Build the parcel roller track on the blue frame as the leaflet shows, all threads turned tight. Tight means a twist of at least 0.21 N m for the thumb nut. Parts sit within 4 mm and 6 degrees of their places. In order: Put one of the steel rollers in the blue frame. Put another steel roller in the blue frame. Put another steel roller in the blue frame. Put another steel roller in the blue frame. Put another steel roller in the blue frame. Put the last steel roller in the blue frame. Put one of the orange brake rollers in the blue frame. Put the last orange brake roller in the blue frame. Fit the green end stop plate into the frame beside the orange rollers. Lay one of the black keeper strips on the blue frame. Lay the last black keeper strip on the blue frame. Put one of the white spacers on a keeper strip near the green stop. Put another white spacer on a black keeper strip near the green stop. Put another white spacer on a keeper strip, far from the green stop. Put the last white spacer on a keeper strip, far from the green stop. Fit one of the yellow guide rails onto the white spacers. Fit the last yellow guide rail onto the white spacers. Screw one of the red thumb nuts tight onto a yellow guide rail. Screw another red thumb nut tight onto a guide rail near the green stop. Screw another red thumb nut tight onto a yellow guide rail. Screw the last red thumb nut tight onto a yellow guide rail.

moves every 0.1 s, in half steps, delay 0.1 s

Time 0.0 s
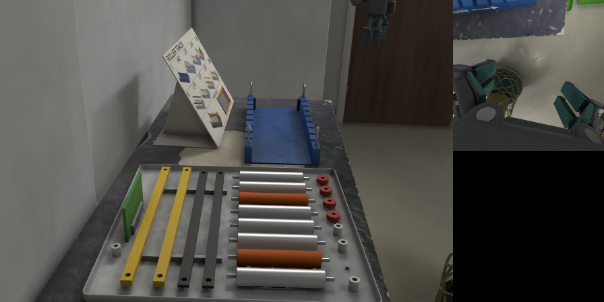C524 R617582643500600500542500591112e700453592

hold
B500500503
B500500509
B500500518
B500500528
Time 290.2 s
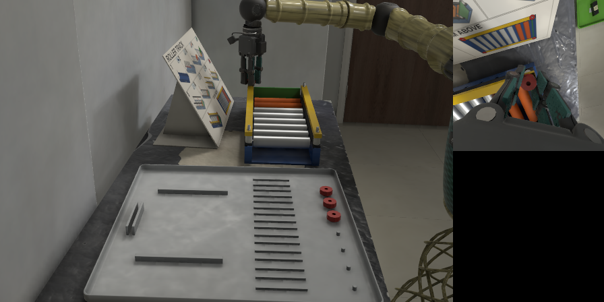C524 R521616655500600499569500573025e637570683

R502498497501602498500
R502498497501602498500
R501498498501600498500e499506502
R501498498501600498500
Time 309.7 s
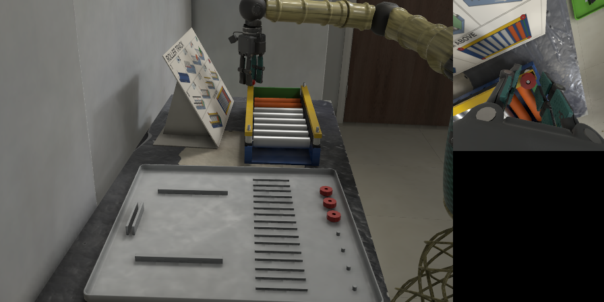C524 R521616655501600500565500576038e637570683

R501498498500400500500
R500502500500400500500
R500498500499398502500
R501498498498400499500
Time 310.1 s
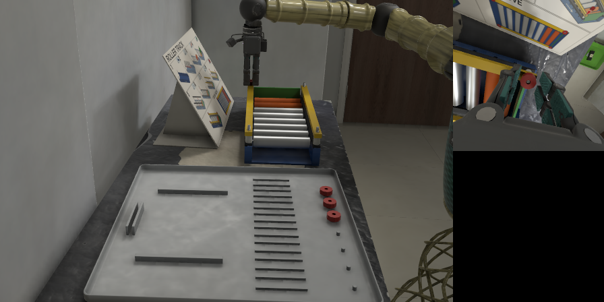C524 R521616655500600500494500600038e637571683

R500498497500400500500
R500498497500400500500
R501498498500400500500
R501498498500400500500
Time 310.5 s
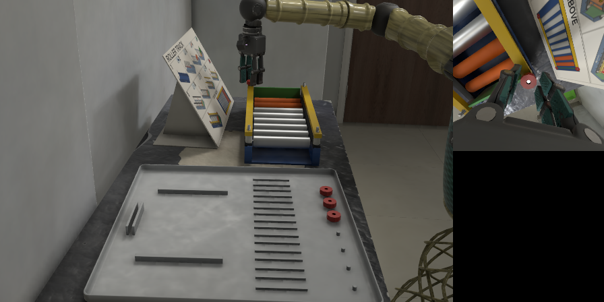C524 R521616655501600499427501568038e637571683

R500498497500400500500
R500498497500400500500
R500500500500400500500
R500500500500418500500
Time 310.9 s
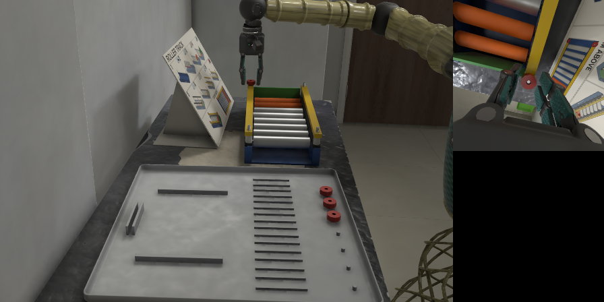C524 R521616655501600500400501499038e637570683

R501498498500460500500
R501498498500490500500
R501498498
R500498497500500500500
R500498497500500500462
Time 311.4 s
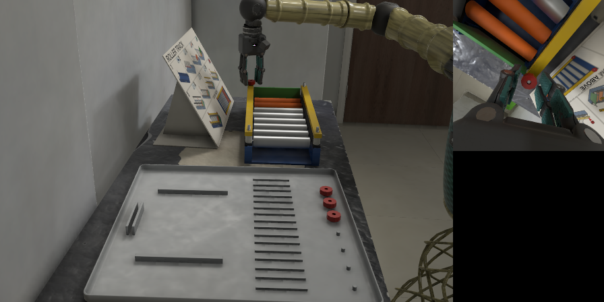C524 R521616655501600500404501472038e637570683

hold
hold
hold
R501498498500518500500
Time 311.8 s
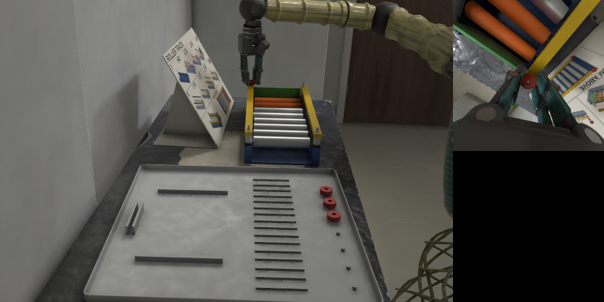C524 R521616655501600500404500471025e637570683

R501498498500558500500e503508502
R501498498500590500500
R501498498500598500500
R501498498500600500500
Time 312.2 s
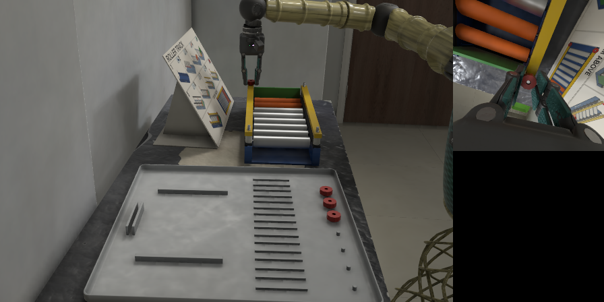C524 R521616655500600499400501510025e637571683

R501498498502600501500
R501498498503600500500
R501498498501602498500
R501498498500600500500
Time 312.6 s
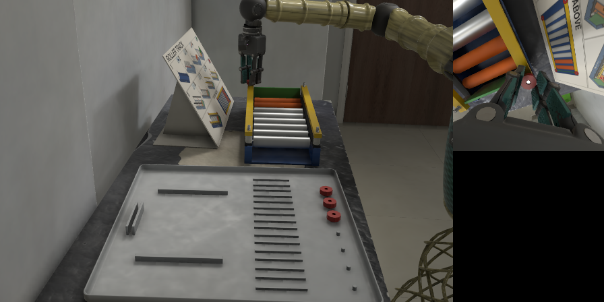C524 R521616655500600500435500576025e637571683

R501498498500600500500
R501498498500600500500
R501498498500600500500
R501498498501598498500
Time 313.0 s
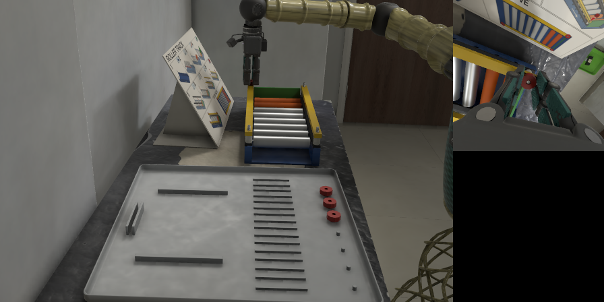C524 R521616655500600499506501600025e637570683

R501498498501600498500
R501498498500600500500e499508502
R501498498500602500500
R501498498501602498500
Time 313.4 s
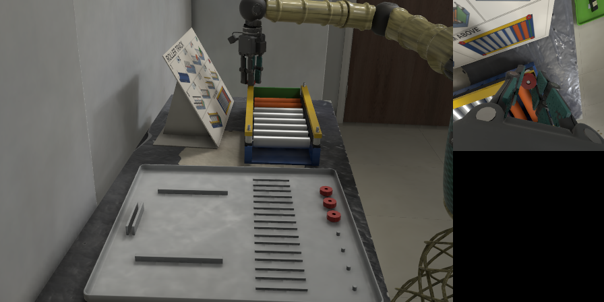C524 R521616655500600499572500569025e637571683

R501498498503600500500
R501498498502602501500
R501498498500602500500
R501498498500576500500
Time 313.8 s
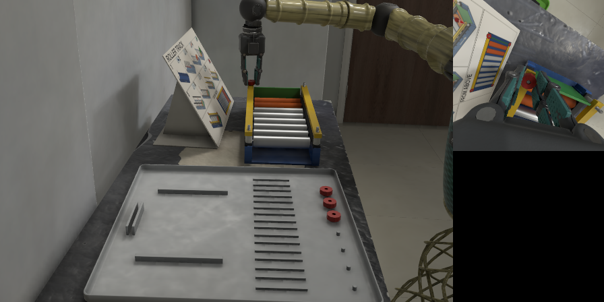C524 R521616655500600500600500501026e637571683

R501498498500536500500
hold
hold
R501498498500504500512
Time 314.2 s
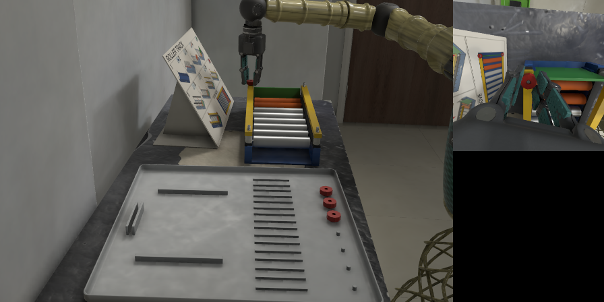C524 R521616655500600499595500469026e637571683

hold
hold
hold
R501496498
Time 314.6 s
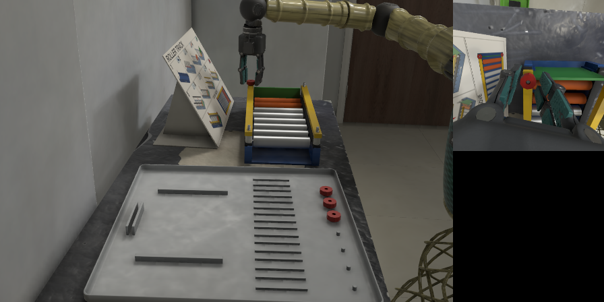C524 R521616655500600499595500468038e637571683

R501490498
R500478497
R500456493
R505444479501494498500
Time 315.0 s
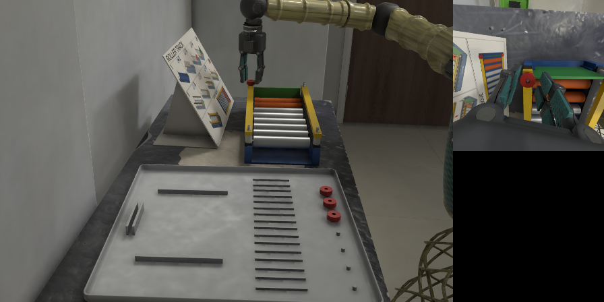C524 R521614655500600499595500467038e637570683

R514450446501482498500
R520468415500470500500
R524484399500464500500
R526494393500464500500
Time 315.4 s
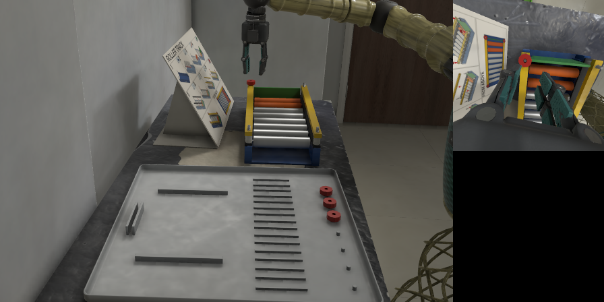C524 R523604645500600499598500479038e635568683

R527498391500462500500
R526500393500462500500e481492496
R526500396498462499500e475490494
R525502397498462499500e467484491
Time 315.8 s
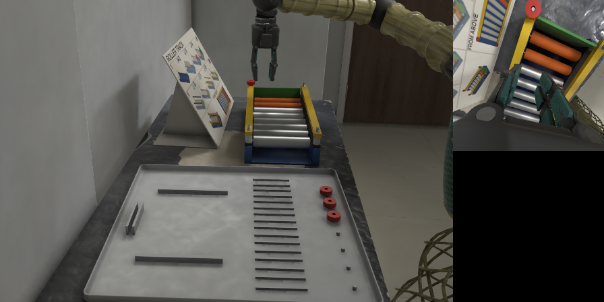C524 R530603621500600501600500507038e632565682

R526502396498464499500e461484489
R526500393498464499500e458478487
R527500391498462499500e453470483
R526500393498462499500e447472481
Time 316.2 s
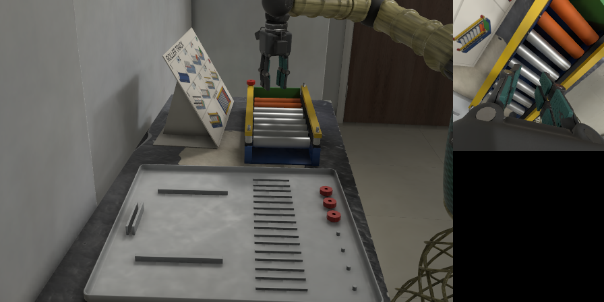C524 R536603599500600501594500535038e624561679

R526500393498462499500
R525502394498462499500
R526500393498462499500
R526500393497462500500e431466459
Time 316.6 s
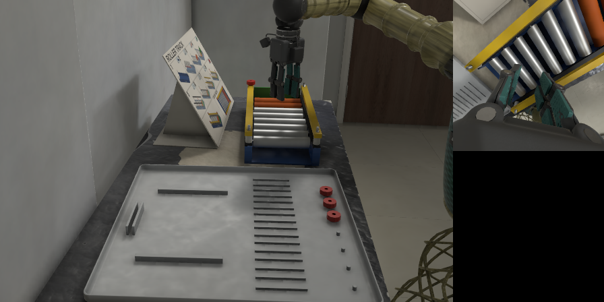C524 R542603576500600501580499560038e611554674

R526500393497462500500e427466454
R526502393498462499500e420466447
R526502393498462499500e417466440
R526506393498462499500e418468436
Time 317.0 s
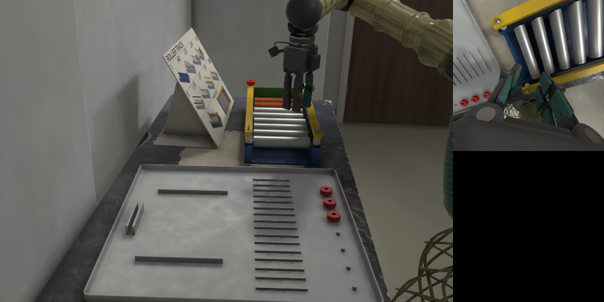C524 R548603553500600501560500580038e595546664

R525510394497462500500e419470428
R525514394497462500500e418476426
R526522393498464499500e414482418
R525530394498464499500e414488410
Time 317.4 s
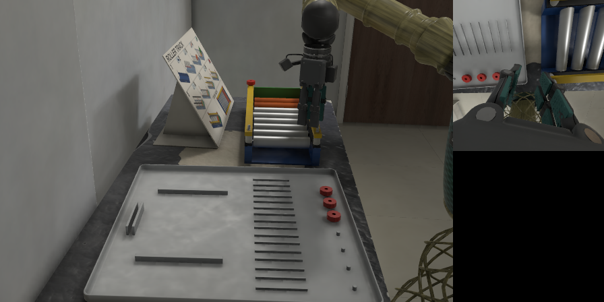C524 R554605531500600501535500594038e577539648

R523542403500466500500e419498411
R522554412497468500500e427512417
R517564433497476500500e441524435
R510568455498484499500e454532451
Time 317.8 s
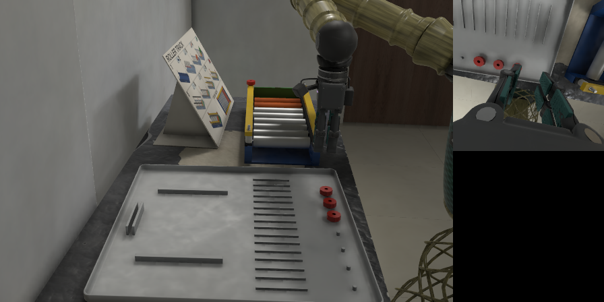C524 R559614510500600501511499599038e559538629

R505562476498492499500e470532473
R501548491e485524489
R501530498e493520500
R500514500
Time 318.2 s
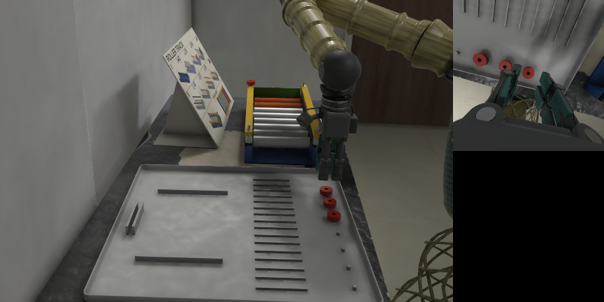C524 R561627504500600500504500600038e552544621

hold
hold
R501500498
hold
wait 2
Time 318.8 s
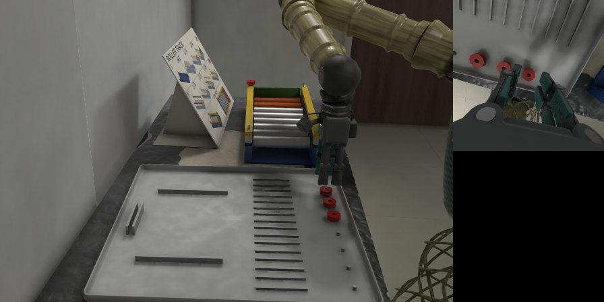C524 R561629504500600500504500600038e552545621

hold
R500500500
R499502502
hold
R500502500
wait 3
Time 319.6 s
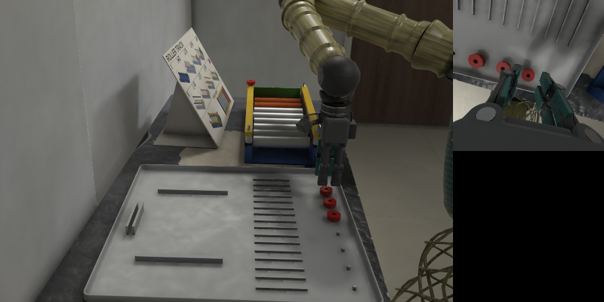C524 R560629504500600500504500600038e552545621

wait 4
R500506500500500500504
R501516498500498500500
R501530498
R498538499e491524496
R498532499e492522497
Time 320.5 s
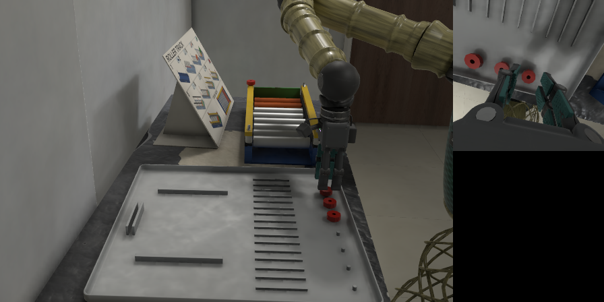C524 R561633504500600500503500600042e551547621

R500520500e496512499
Re498504499
hold
hold
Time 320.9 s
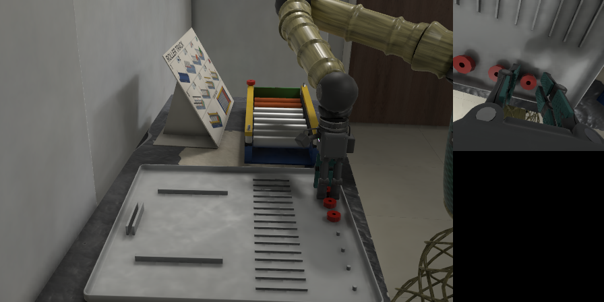C524 R560638504500600500503500600042e550550620

R500500500500500500460
R501500498500500500460
R501500498500500500460
R500500500500500500474
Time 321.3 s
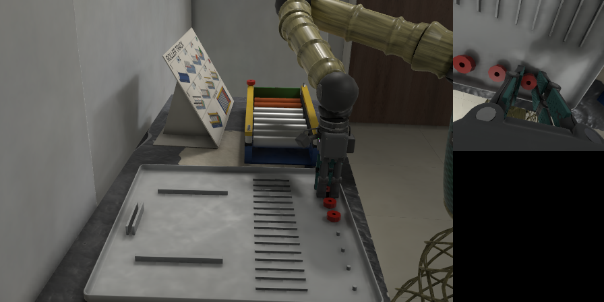C524 R561638504500600500503500600025e550550620

hold
hold
R500494500
R500488500
R500470500
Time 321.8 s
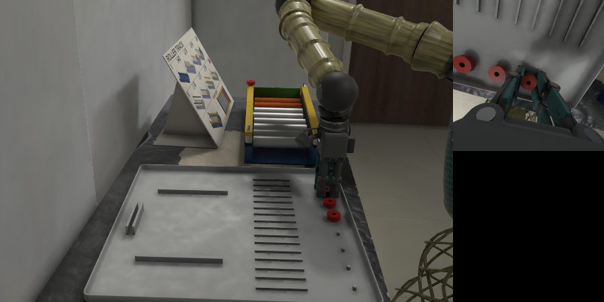C524 R560638504500600500503500600025e550550620

R500448500e513474507
R501428508500496500500e523466516
R502414521500488500500e535458533
R503410540500480500500e548464550
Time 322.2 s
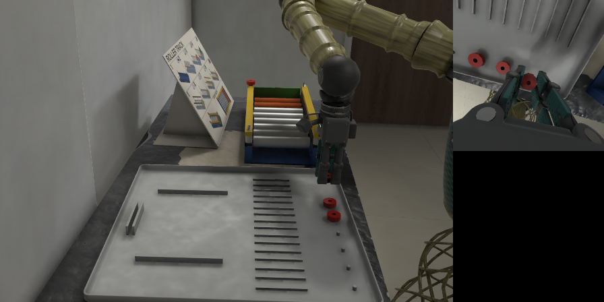C524 R560627505500600500502500600025e553544623

R505418558501472498500e558478567
R505430575501464498500e568494579
R506444586503460500500e575506587
R509456596503456500500e583520590
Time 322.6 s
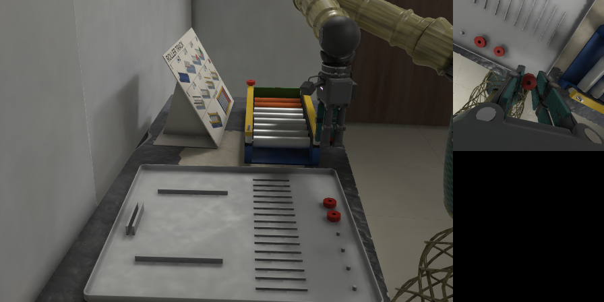C524 R561609517500600499481501598025e566539637

R508466602503452500500e589530589
R506476604503450500500e592536584
R506484604503450500500e596544582
R508490605501450498500
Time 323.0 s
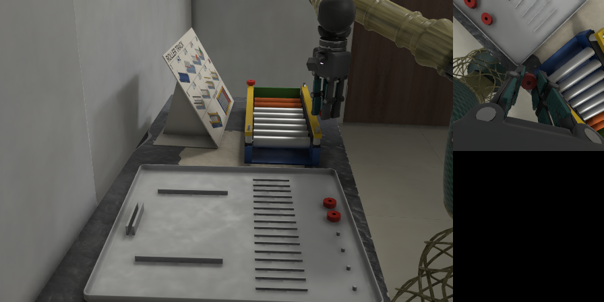C524 R562601538499600499448500586025e585545657

R508494605501448498500
R507496606503448500500
R507500606503450500500
R507502606503450500500
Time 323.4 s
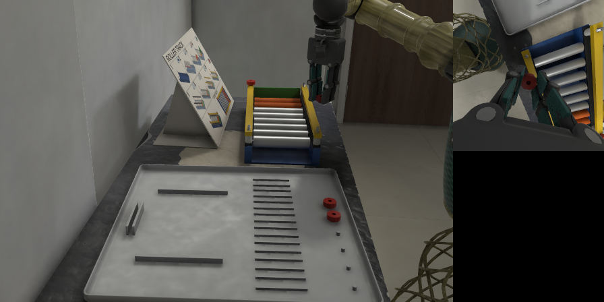C524 R563599562500600499420501559025e609555673

R507502606503448500500
R508500605502448501500
R507500606502450501500
R507502606503450500500
